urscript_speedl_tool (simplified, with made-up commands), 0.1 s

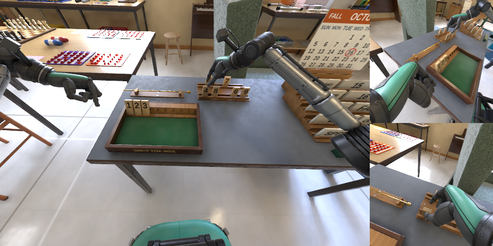R 112 294 477, -42 91 0, 2 1 100, 15, tips 15 26 124, 15 68 126, 7 43 74, -10 41 66, -21 39 59. L -308 303 329, 52 70 -49, -58 -13 -80, 0, tips 21 -44 81, 18 -48 125, 6 -43 74, -10 -40 66, -22 -39 60. Base. Head -5 33. Camera 387, 2 77 63, 100 -3 0

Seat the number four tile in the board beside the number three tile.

right: speedl(in_tool([-0.019, 0.009, 0.041, 0.00, 0.00, 0.00]), a=5)
right: rq_move(215)
right: set_thumb([0.000, 0.000, 0.000])
right: set_index([0.000, 0.000, 0.000])
right: set_middle([0.000, 0.000, 0.000])
right: set_ring([0.000, 0.000, 0.000])
right: set_little([0.000, 0.000, 0.000])
left: speedl(in_tool([0.000, 0.000, 0.000, 0.00, 0.00, 0.00]), a=5)
left: rq_move(255)
left: set_thumb([0.000, 0.000, 0.000])
left: set_index([0.000, 0.000, 0.000])
left: set_middle([0.000, 0.000, 0.000])
left: set_ring([0.000, 0.000, 0.000])
left: set_little([0.000, 0.000, 0.000])
set_base([0.000, 0.000, 0.00])
set_head([0.00, 0.00])
